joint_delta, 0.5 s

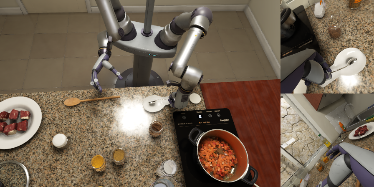R joints -24 24 119 26 -41 46, 605 -72 178, 64 73 -24, 76 -66 0, 95, tips 16 -4 137, 28 107 138, 6 107 138, -17 108 134. L joints -8 36 77 -20 66 43, 548 236 50, -47 -31 -83, -75 -35 56, 0, tips 17 -45 136, 23 -59 137, 5 -58 137, -11 -28 71. Camera 1029 120 945, -47 -5 -88, -21 98 6

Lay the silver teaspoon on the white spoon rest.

Ri500500500m500500500r500500500 L501501500499498500501t500503500i500497500m500497500r500500500
